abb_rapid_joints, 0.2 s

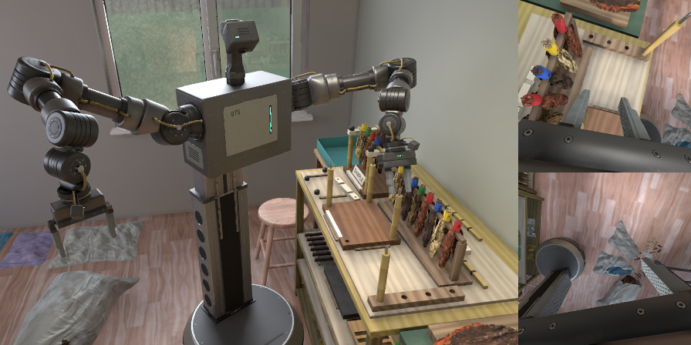R joints 19 123 -28 119 -69 24 110, 269 -599 335, 0 0 -100, 0 -100 0, 110. L joints 108 56 -108 124 -61 -12 -50, 525 290 265, 42 -21 -88, -45 -89 0, 46. Torso joints 797. Camera 1178 -750 931, -71 53 -46, 61 79 -3
T_ROB_R: MoveAbsJ [18.7,123.3,-27.7,118.8,-69.1,24.4,110.0], vmax, fine, tool0;
T_ROB_R: g_MoveTo 110.0;
T_ROB_L: MoveAbsJ [108.3,55.6,-107.8,124.3,-60.8,-11.5,-49.8], vmax, fine, tool0;
T_ROB_L: g_MoveTo 45.6;
Set_torso [796.8];

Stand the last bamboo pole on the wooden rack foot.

T_ROB_R: MoveAbsJ [18.8,123.3,-27.8,118.9,-69.1,24.4,110.0], vmax, fine, tool0;
T_ROB_L: MoveAbsJ [107.2,44.6,-107.1,113.7,-59.5,-3.0,-59.4], vmax, fine, tool0;
